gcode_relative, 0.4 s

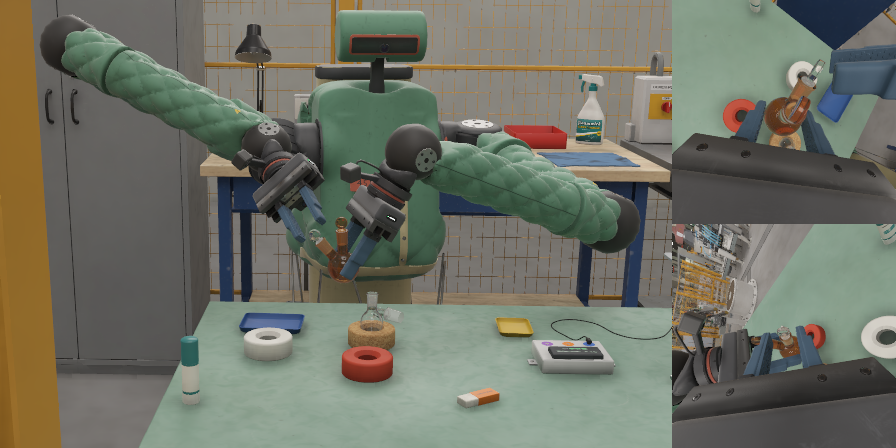R 787 -249 218, 84 26 -47, -17 -71 -68, 33. L 811 -195 159, 1 -52 -85, -98 -16 9, 50. Camera 2147 -403 549, -96 14 -23, 14 99 1

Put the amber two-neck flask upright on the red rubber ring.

T1 G91 G1 X-28.8 Y-14.3 Z20.1 A-2.6 B5.0 C-2.0 S33.5
T2 G91 G1 X31.7 Y15.0 Z-37.0 A-2.5 B-2.3 C3.3 S39.9
